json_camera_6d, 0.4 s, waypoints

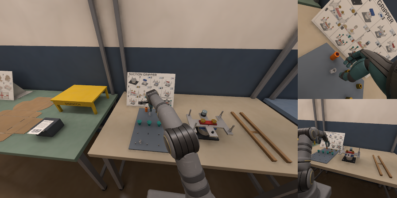R 17 76 766, 0 82 57, 9 -56 82, 25, tips 12 21 104, 20 58 105, 5 58 105. Base. Camera 562, 0 -82 -57
{"arm": {"position": [0.017, 0.076, 0.766], "rotation": [-0.996, -0.047, 0.076, 0.089, -0.565, 0.820], "gripper": 0.025, "thumb": [0.012, 0.021, 0.104], "index": [0.020, 0.058, 0.105], "middle": [0.005, 0.058, 0.105]}, "base": [0.000, 0.000, 0.000]}

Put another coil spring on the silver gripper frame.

{"arm": {"position": [0.008, 0.097, 0.782], "rotation": [-0.996, -0.047, 0.074, 0.088, -0.568, 0.818], "gripper": 0.025, "thumb": [0.012, 0.020, 0.104], "index": [0.020, 0.058, 0.105], "middle": [0.005, 0.058, 0.105]}, "base": [0.000, 0.000, 0.000]}
